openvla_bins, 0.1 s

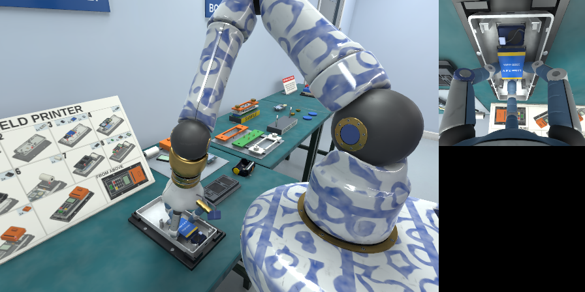R -98 187 586, -18 79 59, -92 7 -38, 38, tips 0 -30 146, 26 14 146, -18 10 144. Base. Camera 469, 2 -89 -45

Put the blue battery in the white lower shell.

128 128 128 128 128 128 40 128 128 128 128 128 128 128 128 128 128 128 128
